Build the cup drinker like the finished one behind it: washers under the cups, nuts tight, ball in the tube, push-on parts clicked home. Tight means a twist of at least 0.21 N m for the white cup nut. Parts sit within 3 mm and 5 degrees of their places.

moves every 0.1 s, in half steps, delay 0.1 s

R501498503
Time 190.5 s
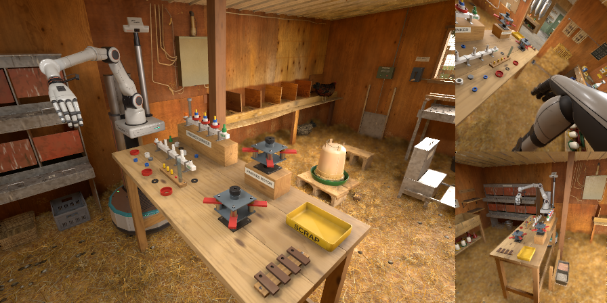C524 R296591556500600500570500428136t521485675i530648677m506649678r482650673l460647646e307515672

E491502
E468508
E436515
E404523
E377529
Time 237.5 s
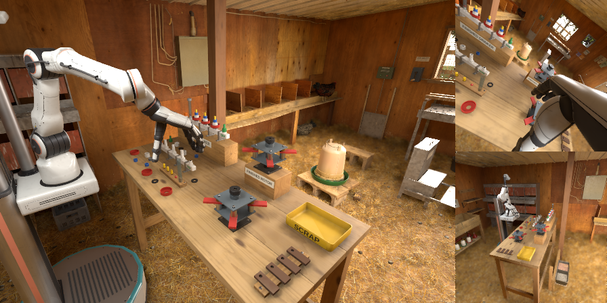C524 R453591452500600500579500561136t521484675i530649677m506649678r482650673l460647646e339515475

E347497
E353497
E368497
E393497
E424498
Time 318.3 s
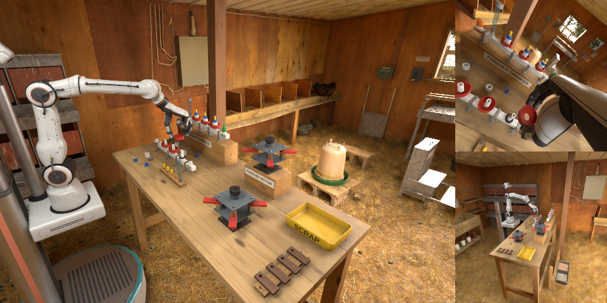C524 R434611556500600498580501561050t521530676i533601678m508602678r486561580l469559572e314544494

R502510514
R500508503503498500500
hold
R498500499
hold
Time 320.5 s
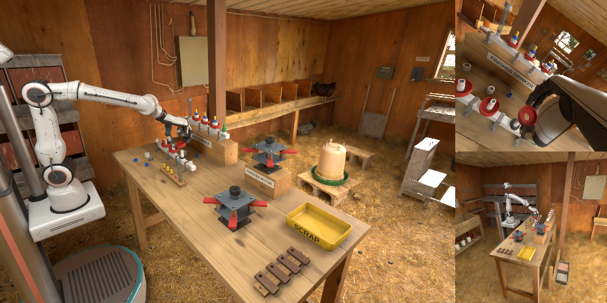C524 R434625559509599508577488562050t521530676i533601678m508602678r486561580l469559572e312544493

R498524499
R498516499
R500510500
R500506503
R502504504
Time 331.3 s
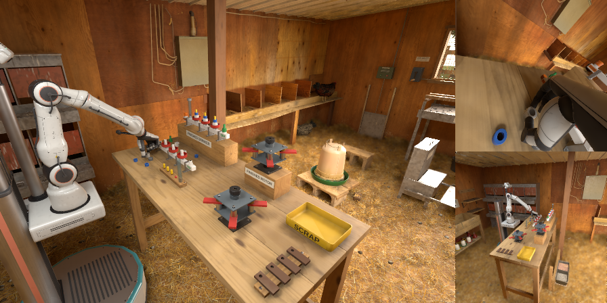C524 R372662597500600504510496599012t524542655i525589657m509562605r486557594l469556584e314544498

Rt501511496i502490495r500500496
Rm500500495r500500496l501501496
Rt501511496i501490496m500500496r500500496l501501497
Rm500500496r500501496l501501497
Rm500500496r500501496l500501497
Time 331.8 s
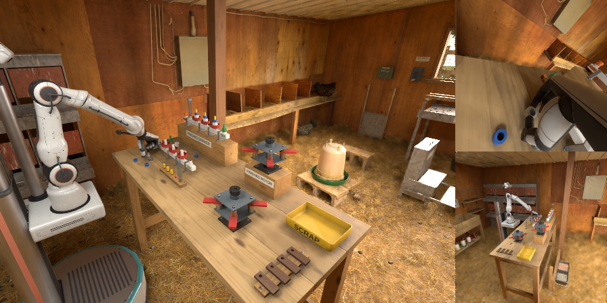C524 R372662597500600504510496599009t525544654i525587656m509562597r486557587l470557578e314544498

Ri502489496m500500496r500501496l500500497
R500496500m500500496r499501496l500501497
R500480500m500501496r499501496l500501497
R503462500500498500500
R514442500501490498500m500502498r500502498
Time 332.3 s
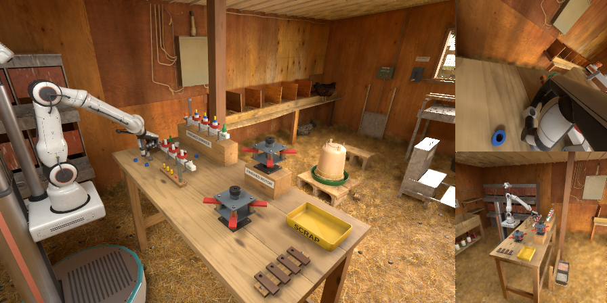C524 R372659598500600504510496599010t525544654i525587657m509562591r486558581l469559573e313544497

R530430502500480500500
R545424505499472502500
R554426506499466502500
R557434506499464502500
R558442504499464502500
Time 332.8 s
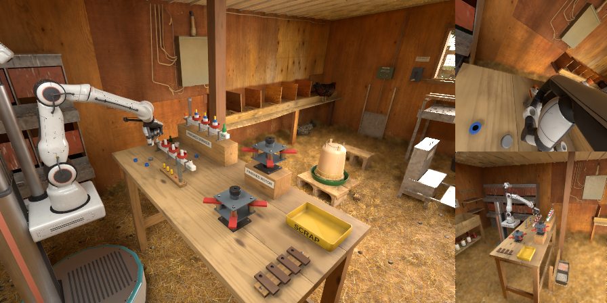C524 R383640599500600504486496599010t525544654i525587657m509564590r486560580l469559573e317545499

R559446507500464500500
R559448507500462500500
R554456506499464502500
R550464506499468502500
R539474503499476502500
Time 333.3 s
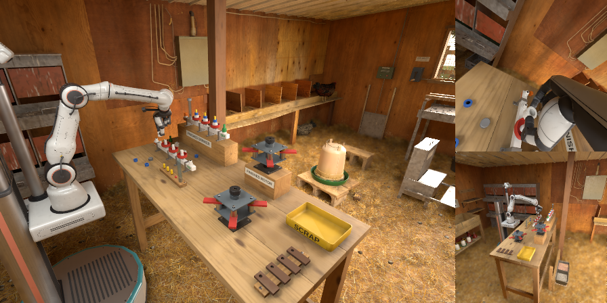C524 R398627601499600504454496589010t525544654i525587657m509564590r486560580l469559573e334550510

R526486501499484502500
R513494499500490500500
R507498500
R503500500500498500500
hold
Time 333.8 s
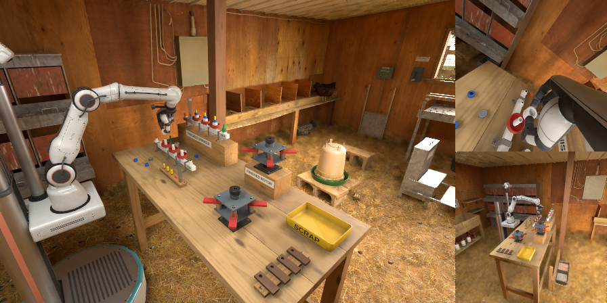C524 R403624602498600504444496583010t525544654i525587657m509564590r486560580l469559573e342555516

hold
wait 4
R502502494507500505500
R503510492513500509500
R504524491515500510500
R500536493511500508500
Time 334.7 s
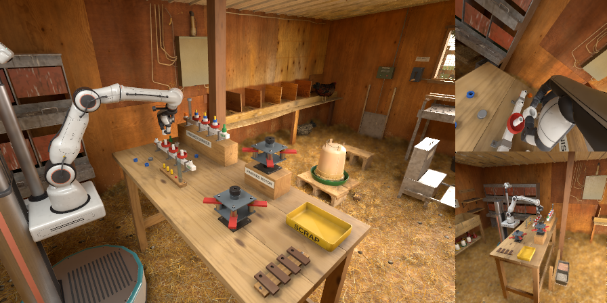C524 R403626601494599508444490582010t525544654i525587657m509564590r486560580l469559573e344555515

R501534496
R500526497
R500518497
R498512499
R496506502
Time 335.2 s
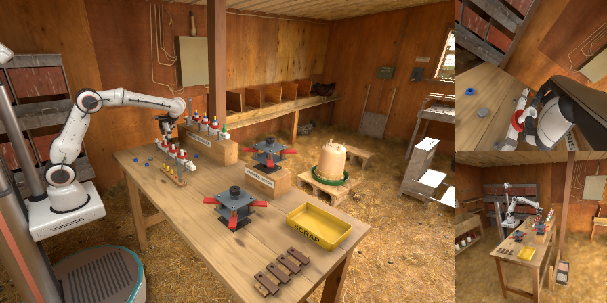C524 R403634601491599513444484582010t525544654i525587657m509564590r486560580l469559573e346556515

R495502504
R495502504495500497500
R496502502489500492500
R497502500487500491500
R498502499490500490500
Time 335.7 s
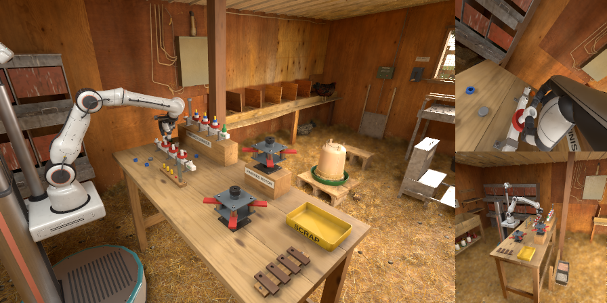C524 R403636602493599509444489582010t525544654i525587657m509564590r486560580l469559573e345556516

R498500499495500494500
hold
hold
R500516497500500500500
R500532497
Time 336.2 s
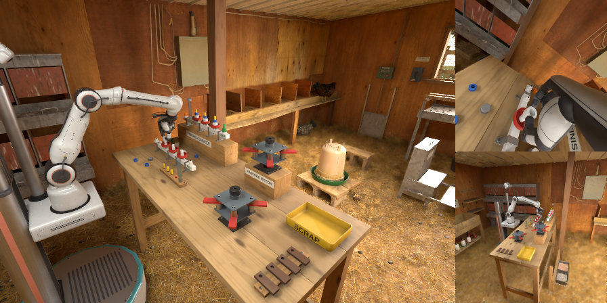C524 R403636602498600504444495583010t525544654i525587657m509564590r486560580l469559573e344556516

R498532499
R497520498
R498510499
R500502497
hold
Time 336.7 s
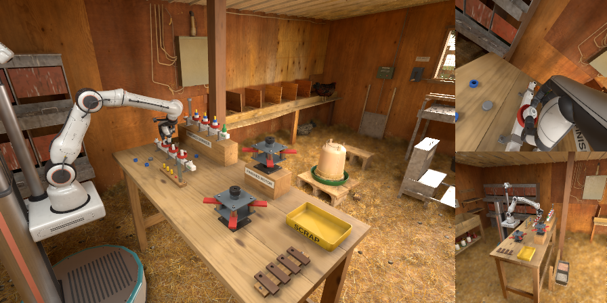C524 R403643602498600504444496583011t525544654i525587656m509564590r486560580l469559573e345556517

hold
R500500497500504500500t502515494i503485492r499501500
R500498497500508500500t502517493i503483491
R500498497500524500500t502518493i503482491r500501499
R500498497500540500500r500501499
R501498496500548500500l500500499
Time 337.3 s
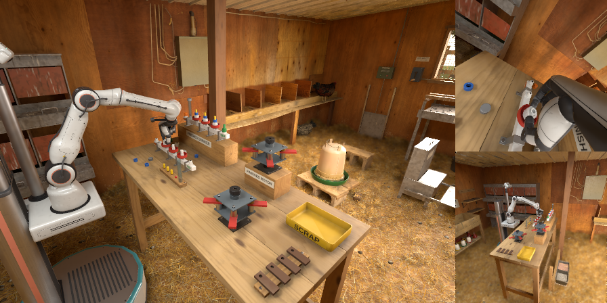C524 R403642601498600504455496589010t525544654i525587656m509564590r486561580l469559573e343555516

R501498496501554498500m500500499
R501498496501556498500
R501498496501554498500
R501498496501548498500
R501498496501542498500
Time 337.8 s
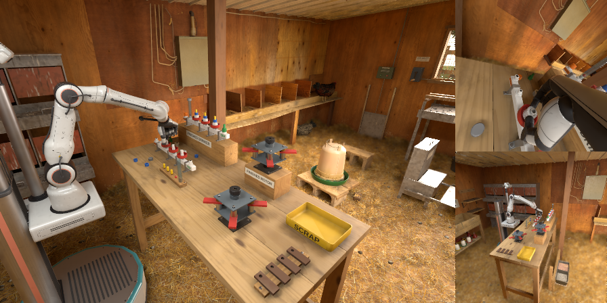C524 R403642601499600504503496600010t525544654i525587656m509564589r486561579l468559572e330548507

R501498496501526498500
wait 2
R498498499t501514495i503486494
R496498499t500505498i501495498
Rt500499500i500501500
R495498497
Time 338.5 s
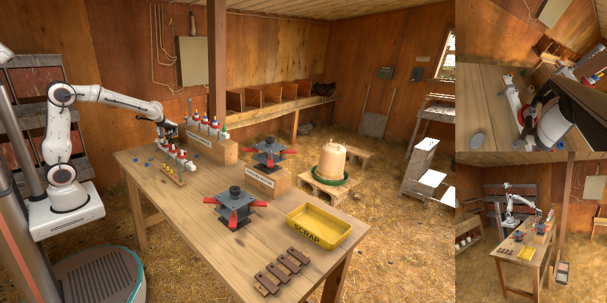C524 R403642601501600504519496598010t525544654i525587657m509564589r486561579l468559572e324547504

R495498489t500498500i499502500
R497498483t500498500
R510498478t500496500i500503499m500499503r500499502l500499502
R521498473t500497500i500501498m500499508
R520500468m500499508r500497508l501497507
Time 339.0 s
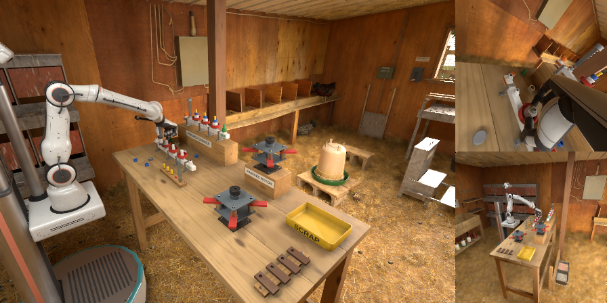C524 R403642599501600505519495598018t525541654i524596658m509564589r486561580l468559572e324546503

R515498469m500500509r500498506l501499505
R514498500500492500500i501494497m500500508r500496506l502497505
R519498535500484500500i501493497m500499507r500498505l502498504
R516500558498488499500l501499504
R505500555i500500501r500500503
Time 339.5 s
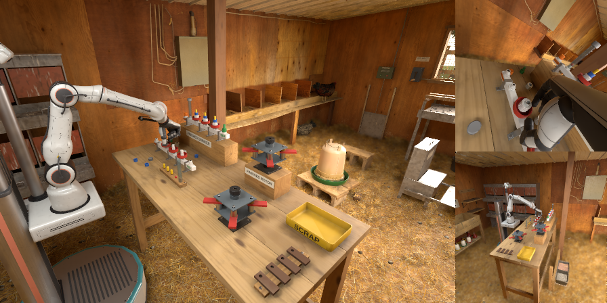C524 R409642598500600505513496599018t525539654i524594655m509562604r486556589l470555581e329548506

R490498525r500501502l500501502
R479496492r500501502l500501502
R468496480r500501502
R460498484
R460498499t503502500
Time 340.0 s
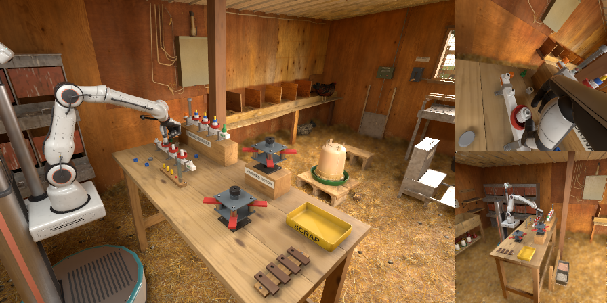C524 R407642604501600504512496599018t522538655i524594656m509562605r486557593l469556584e329548507

R464498514t503503500
R476498524
R484498523500498500500t501504499
R484498491500492500500t500504499
R481498455502486501500t499502499
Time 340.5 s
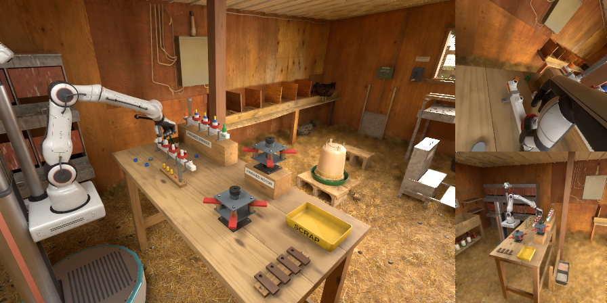C524 R398642607501600504511496599017t526539655i524594656m509562605r486557594l469556585e325547506

R488496438502490501500t499499500
R499498443
R510498472
R518498505t499499500
R529500518
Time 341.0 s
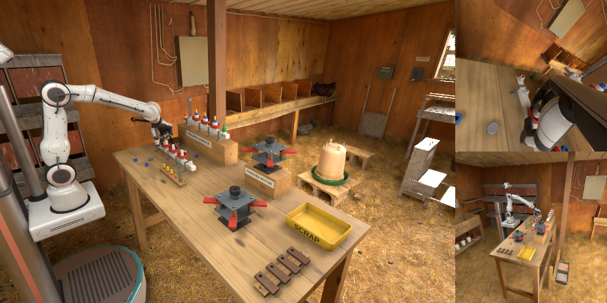C524 R397642596501600505505495600017t525540654i524594656m509562605r486557594l469556585e321546501

R536500515
R540498499i499500501
R537498482
R528498471
R518500471501500498500i500495498
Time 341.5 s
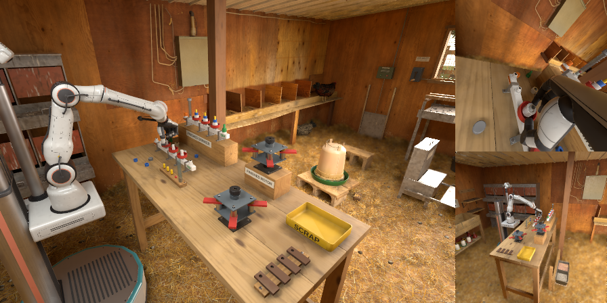C524 R405642598500600504504496600019t524539654i523598658m509562605r486557594l469556585e328548506

R513500502501492498500i501493498
R512500538500486500500
R506500558500490500500
R497498554i500501500
R485498521
